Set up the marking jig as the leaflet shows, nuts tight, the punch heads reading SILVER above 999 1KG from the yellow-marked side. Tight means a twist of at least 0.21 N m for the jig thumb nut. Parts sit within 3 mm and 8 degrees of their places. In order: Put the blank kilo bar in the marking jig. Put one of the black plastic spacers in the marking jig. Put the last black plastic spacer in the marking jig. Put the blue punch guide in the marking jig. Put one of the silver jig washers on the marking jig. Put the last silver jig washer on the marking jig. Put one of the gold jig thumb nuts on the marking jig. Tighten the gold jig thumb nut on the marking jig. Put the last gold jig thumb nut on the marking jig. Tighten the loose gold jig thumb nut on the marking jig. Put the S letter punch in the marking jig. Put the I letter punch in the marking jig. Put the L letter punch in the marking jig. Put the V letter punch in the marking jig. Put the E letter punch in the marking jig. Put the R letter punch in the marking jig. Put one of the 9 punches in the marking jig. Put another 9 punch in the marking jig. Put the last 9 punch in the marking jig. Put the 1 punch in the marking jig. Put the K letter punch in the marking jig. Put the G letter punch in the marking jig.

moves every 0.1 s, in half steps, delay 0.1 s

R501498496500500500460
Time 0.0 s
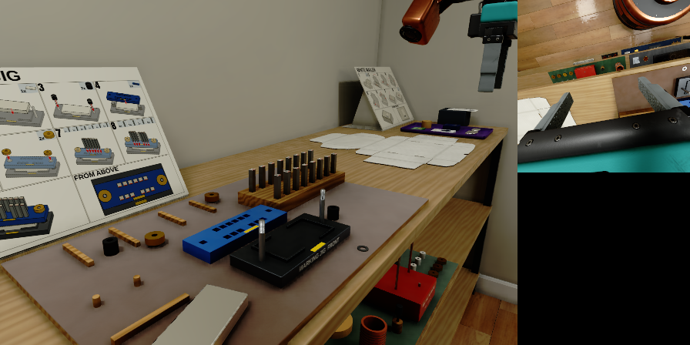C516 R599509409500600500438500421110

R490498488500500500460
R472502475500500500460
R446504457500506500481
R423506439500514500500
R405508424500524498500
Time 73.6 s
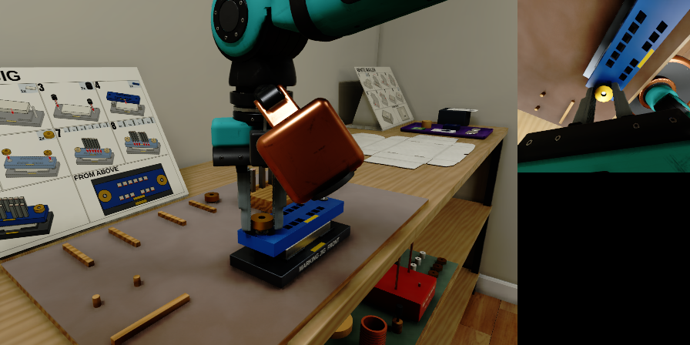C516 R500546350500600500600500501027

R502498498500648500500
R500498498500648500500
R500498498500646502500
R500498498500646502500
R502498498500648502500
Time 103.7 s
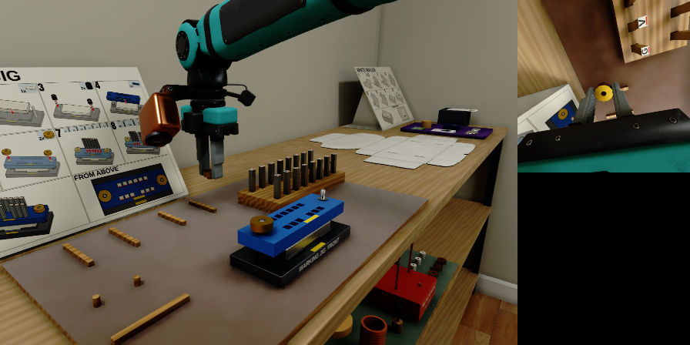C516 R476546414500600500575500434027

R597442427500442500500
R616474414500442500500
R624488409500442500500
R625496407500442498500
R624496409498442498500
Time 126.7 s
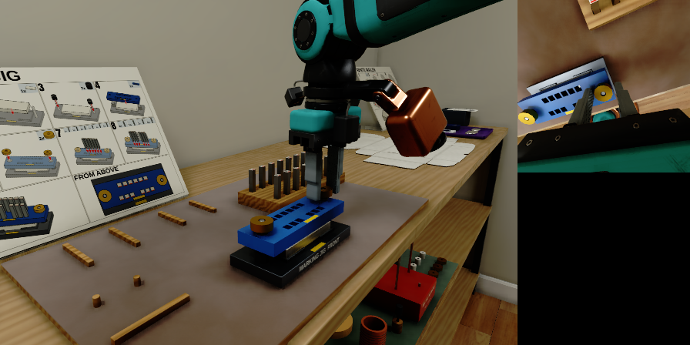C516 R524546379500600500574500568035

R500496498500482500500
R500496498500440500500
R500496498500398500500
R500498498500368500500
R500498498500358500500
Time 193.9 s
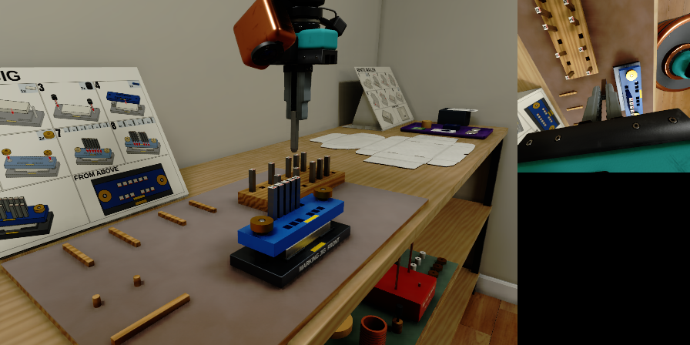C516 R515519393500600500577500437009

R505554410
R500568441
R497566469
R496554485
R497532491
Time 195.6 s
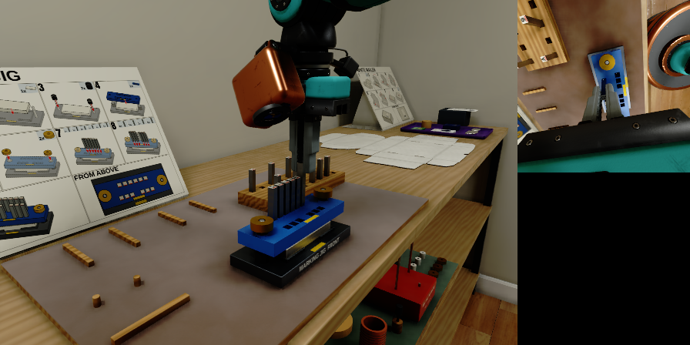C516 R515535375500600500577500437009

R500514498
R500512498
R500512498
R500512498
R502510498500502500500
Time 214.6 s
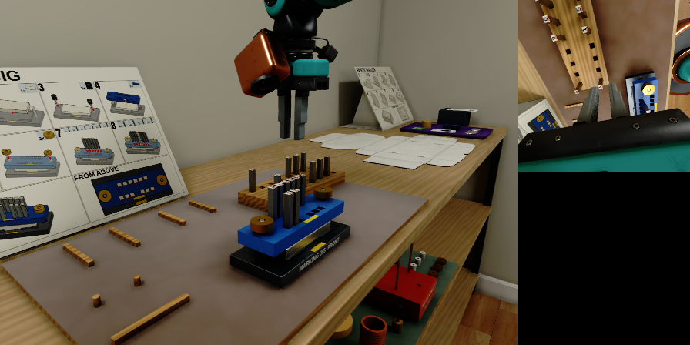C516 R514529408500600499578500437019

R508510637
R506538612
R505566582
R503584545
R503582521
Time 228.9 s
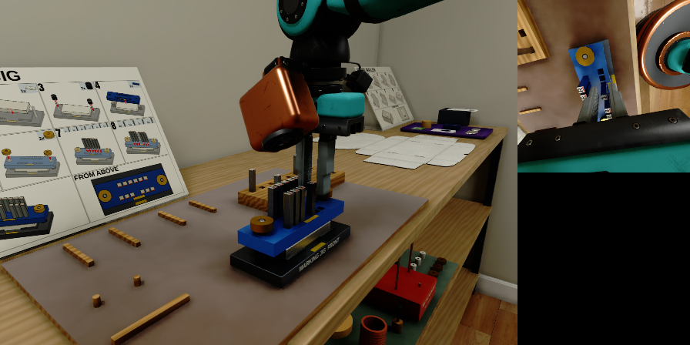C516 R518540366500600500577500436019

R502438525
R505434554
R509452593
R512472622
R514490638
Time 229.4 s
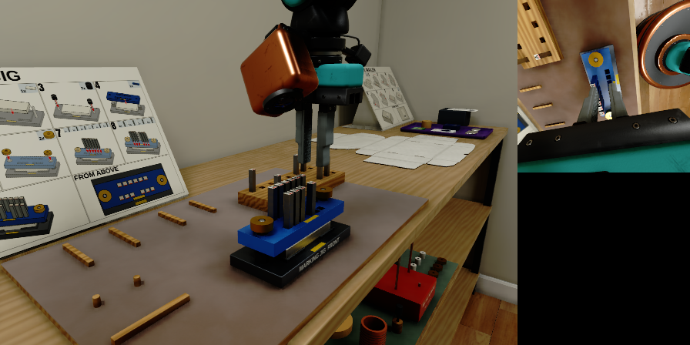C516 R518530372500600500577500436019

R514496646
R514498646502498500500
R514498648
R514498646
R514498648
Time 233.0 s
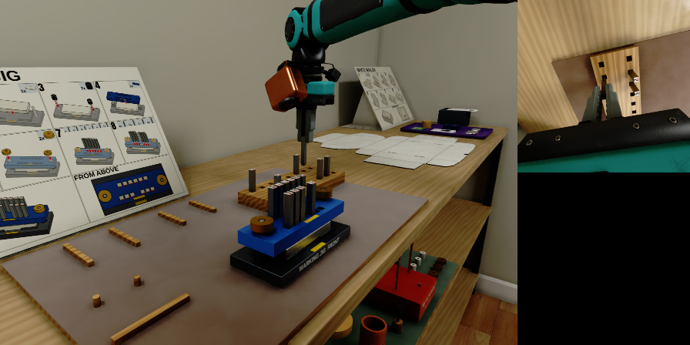C516 R525536448499600500578500438009

R499388445
R497414408
R494448377
R494472361
R495488355500502500500
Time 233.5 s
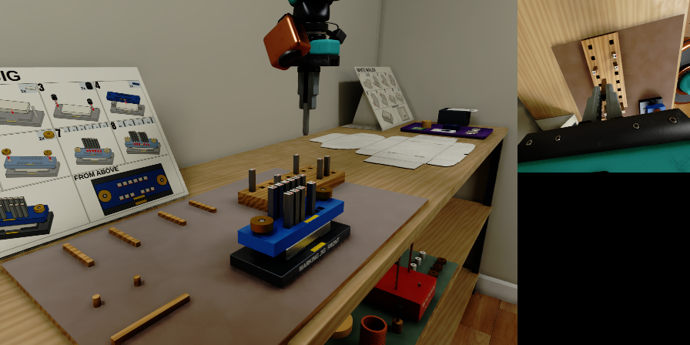C516 R524519434500600500578500438009

R496496353
R494498351
R494498351
R494498351
R496496353
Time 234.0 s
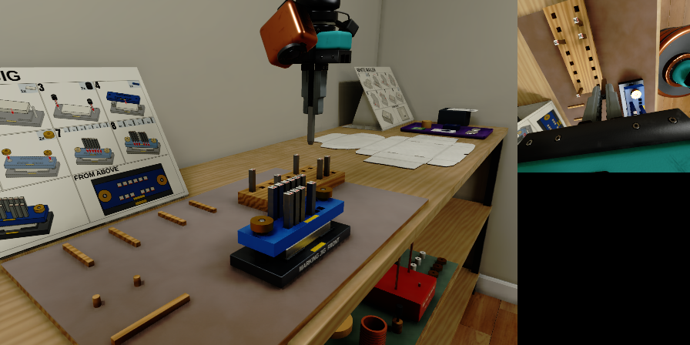C516 R523518406500600501578501437009

R496496353
R495500355
R494516363
R492534379
R492556412
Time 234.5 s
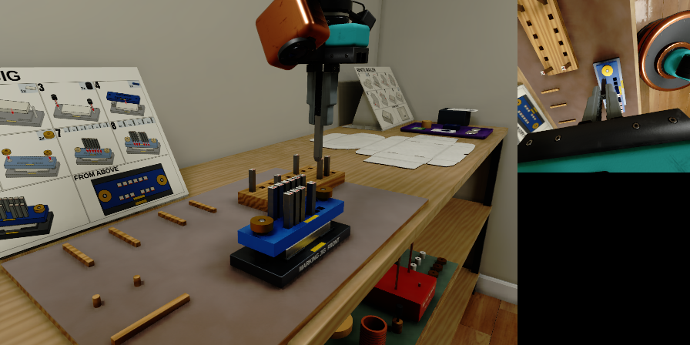C516 R522519378500600501578501437009

R491566444
R493564470
R494552485
R497532491
R499516496
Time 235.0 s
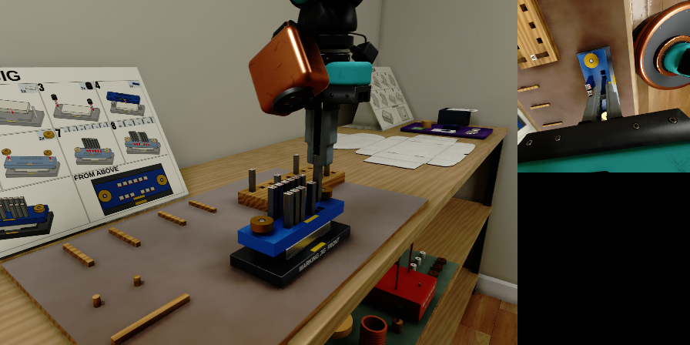C516 R520531368500600500578500437009

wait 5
R502498498
hold
hold
R502500500500502500500
R502506498
R502510498
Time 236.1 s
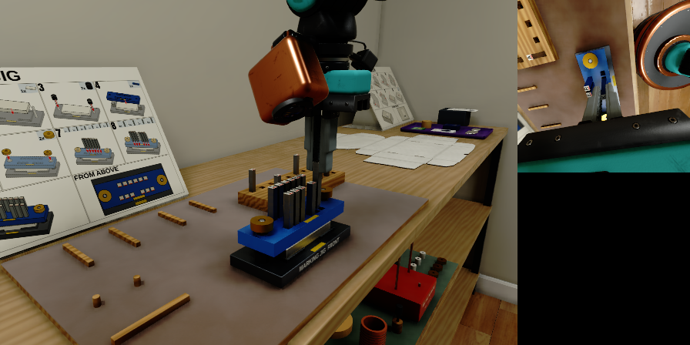C516 R520533368500600500578500437009

R502512498
R500512498
R500512498
R500514498
R502514498
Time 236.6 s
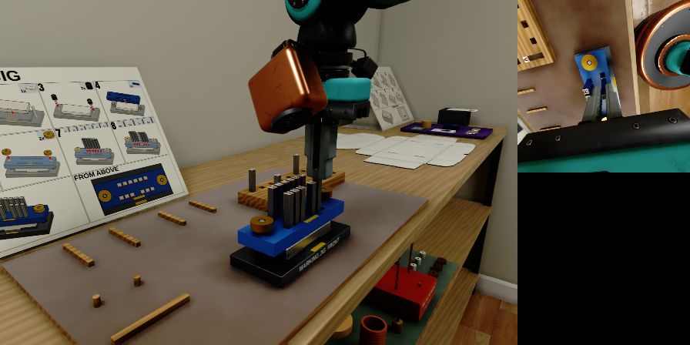C516 R520536368500600500577500436009

R502514498
R502514498
R500514498
R500510498
hold
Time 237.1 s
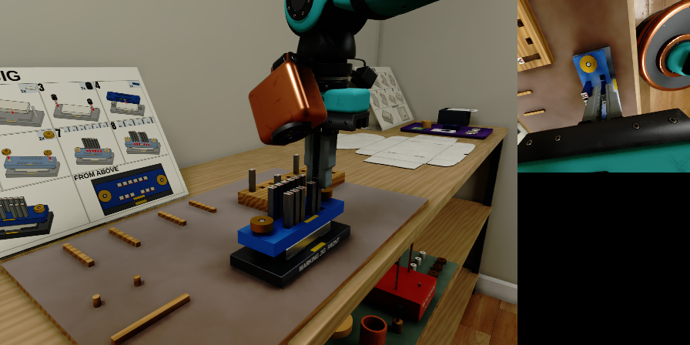C516 R520539368500600500577500436009

hold
R502500498500500500510
hold
hold
hold
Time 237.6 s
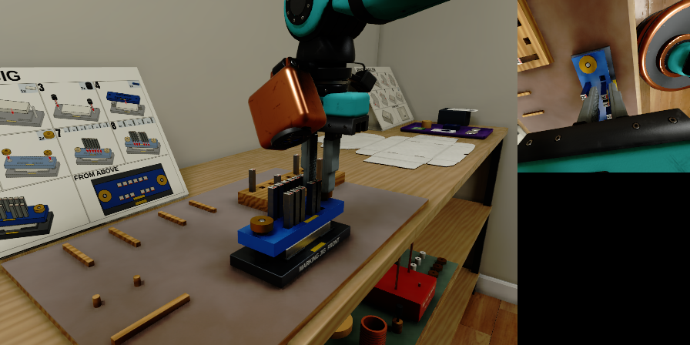C516 R520540368500600500577500436019

R500474498
R498452502
R486436524
R473436552
R453454590
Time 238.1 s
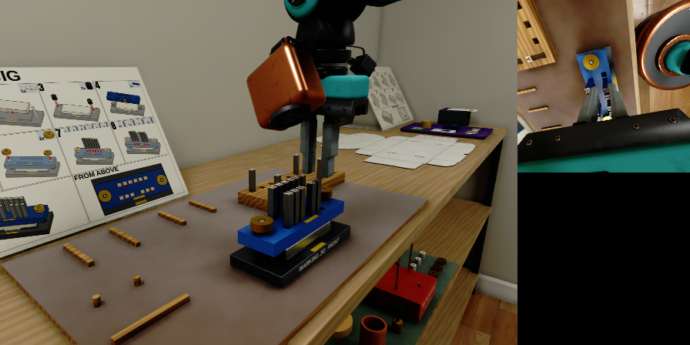C516 R519533370500600500577500436019

R441474614
R432490629500498500500
R430498632
R429500634
R432504631
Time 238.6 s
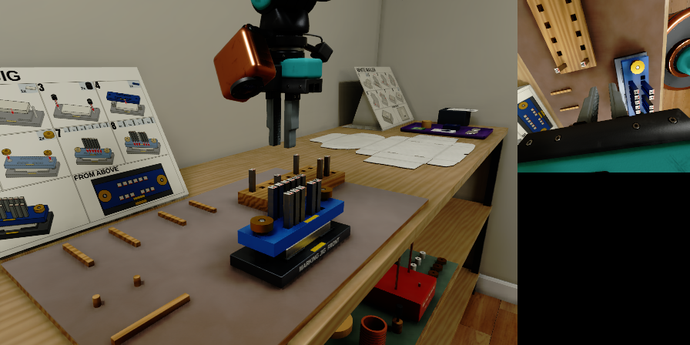C516 R507529393500600500578500437019

R438530616
R451560591
R468582558
R485588528
R495576507
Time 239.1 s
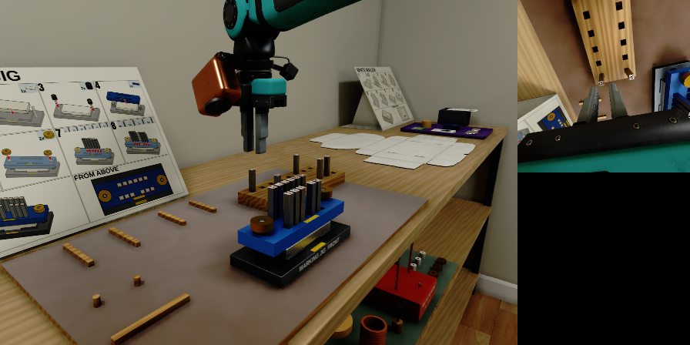C516 R496538412500600499578500437019

R500560498
R501536496
hold
R500504498
hold
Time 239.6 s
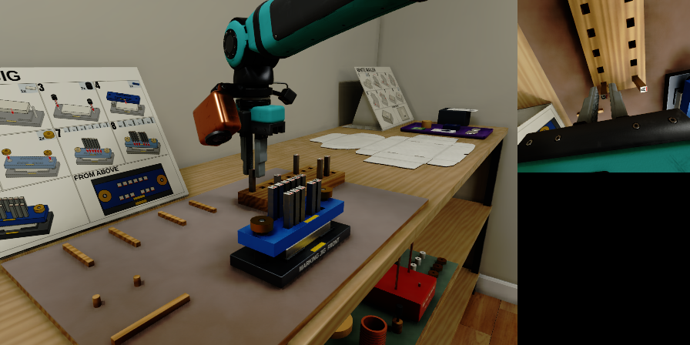C516 R496548413500600500578500437019

hold
R500498498500500500481
hold
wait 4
R500476498
R500450498
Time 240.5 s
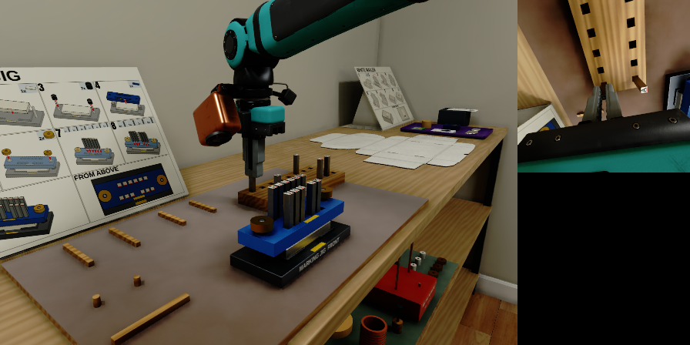C516 R496548413500600500578500437009

R501414496
R501388494
R506372487
R516368474
R537390445
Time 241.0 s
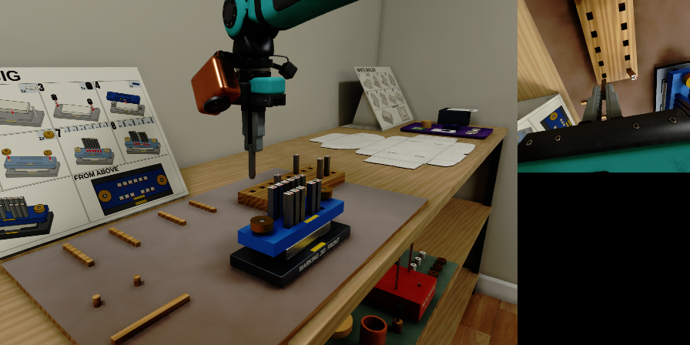C516 R496533413500600500578500437009

R559420414
R575456389
R583478378
R586492374
R584500374
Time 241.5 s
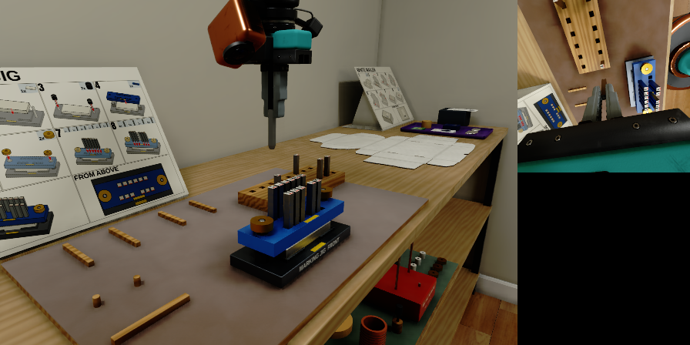C516 R507518397500600500578501437009

R579512377
R569530388
R546552414
R526568443
R507568471
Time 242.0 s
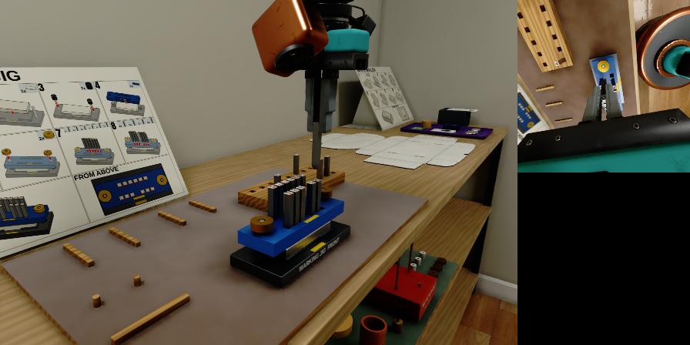C516 R521522375500600500578501437009

R499558484
R497534491
R499516494
hold
hold
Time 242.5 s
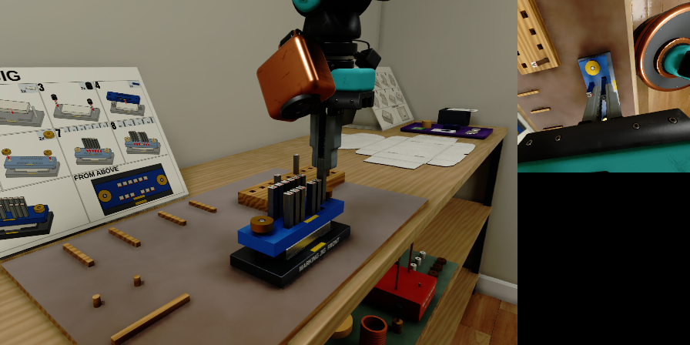C516 R522533371500600500578500437009

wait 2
R502502498500502500500
R502508498
R502512498
R502514498
R500514498
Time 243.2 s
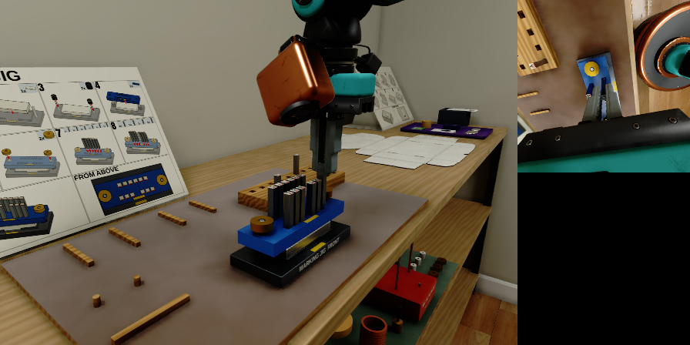C516 R522534371500600500577500436009

R500512498
R500512498
R502512498
R502514498
R502514498
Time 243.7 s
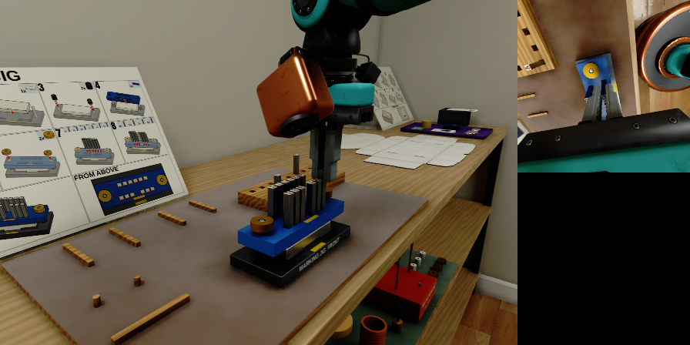C516 R522537371500600500577500436009

R500512498
R500508498
hold
hold
hold
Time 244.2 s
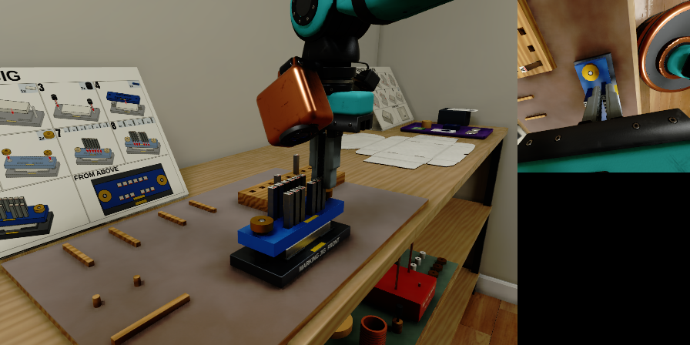C516 R522540371500600500577500436009

R502498498500500500510
hold
hold
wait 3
R500478498
R500456498
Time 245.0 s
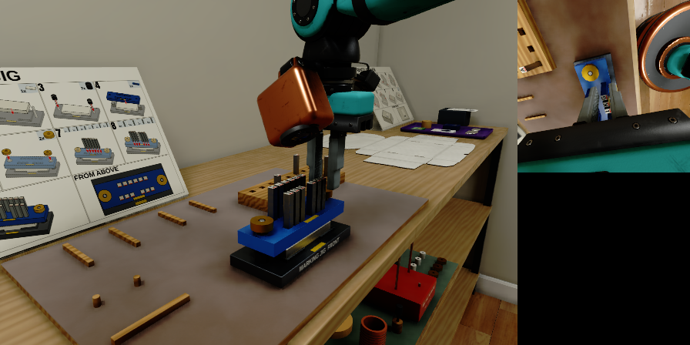C516 R522540371500600500577500436019

R499428496
R499408494
R494394489
R489390482
R484398477
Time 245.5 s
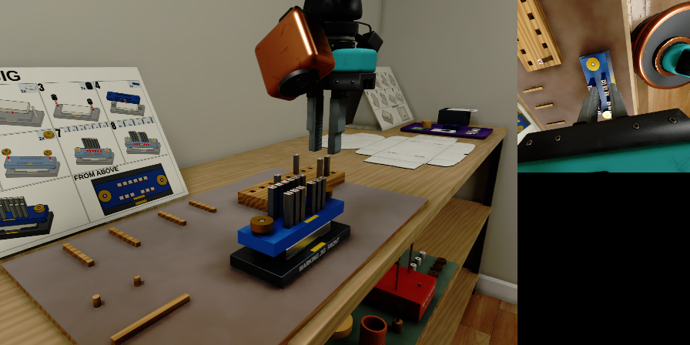C516 R521525370500600500577500436019

R484410477
R485430479
R488448484
R494468489
hold
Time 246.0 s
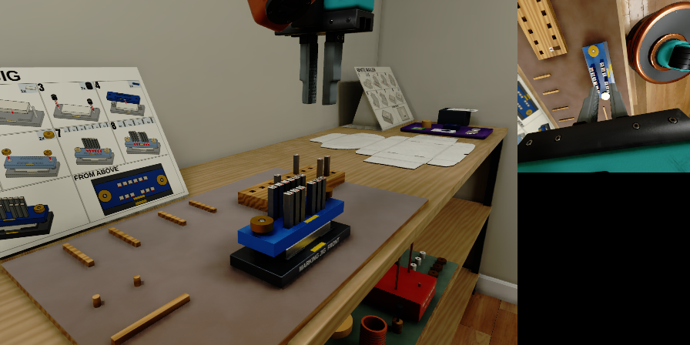C516 R518509367500600500577500436019

hold
R500496498
hold
hold
hold
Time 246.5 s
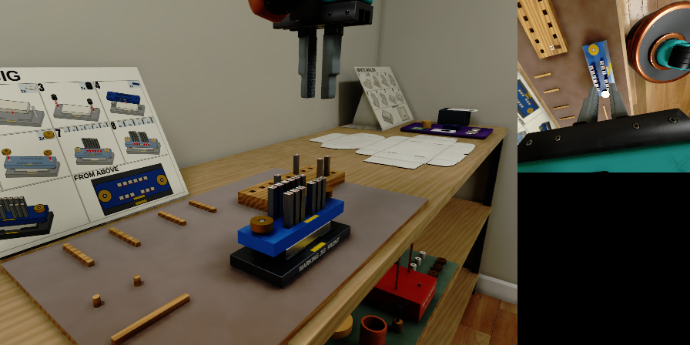C516 R518508366500600500577500436019

hold
hold
hold
hold
hold
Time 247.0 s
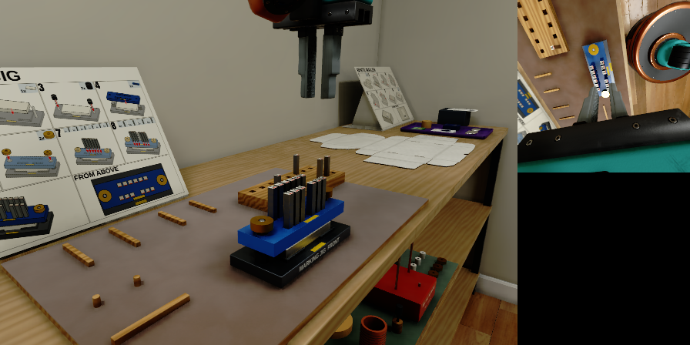C516 R518508366500600500577500436019

done
